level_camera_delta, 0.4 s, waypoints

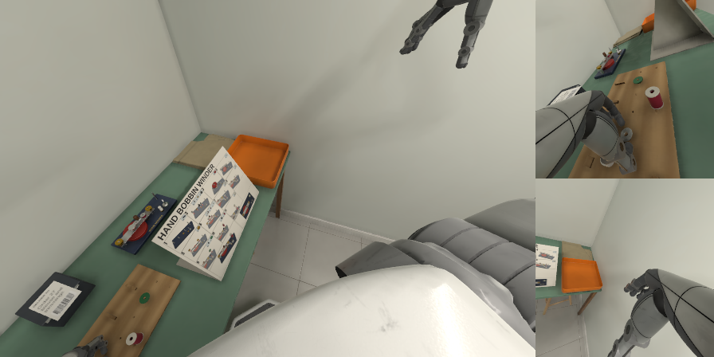R 373 121 479, 0 100 0, -45 0 90, 104, tips 9 -10 133, 25 112 135, 7 113 135, -11 113 131. L -464 718 -62, 10 99 3, 28 0 -96, 19, tips 16 -26 122, 18 -76 124, 7 -47 80, -11 -43 71. Base. Camera 736, 0 76 66, 100 0 0

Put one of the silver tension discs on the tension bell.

R500500500 L500501500500500500496t501497500i500504500m500500500r500500500 B500500500
